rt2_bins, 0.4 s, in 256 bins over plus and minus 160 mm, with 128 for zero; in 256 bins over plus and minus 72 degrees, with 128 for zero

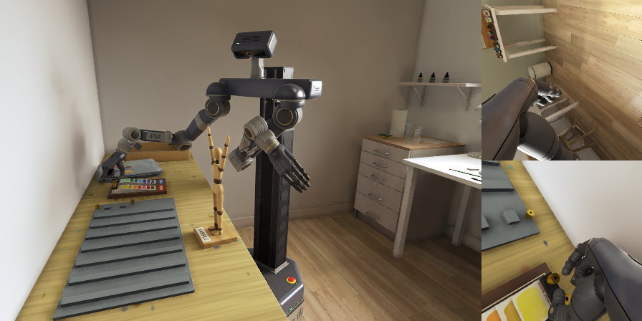R 548 -404 67, -1 0 -100, 100 3 -1, 11, tips 17 29 106, 17 66 108, 6 44 74, -10 40 66, -22 39 59. L 199 341 186, -70 29 -65, -58 -76 29, 96, tips 15 12 123, 21 -106 124, 4 -106 125, -13 -107 122, -28 -104 102. Base. Camera 1057 882 533, -70 -66 -27, -69 72 1

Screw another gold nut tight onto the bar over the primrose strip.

0 131 134 122 128 128 153 229 128 129 128 128 128 128 128 128 128 128 128 128 128 128 128 128 128 128 128 128 128 0 128 128 128 128 128 128 128 128 128 128 128 128 128 128 128 128 128 128
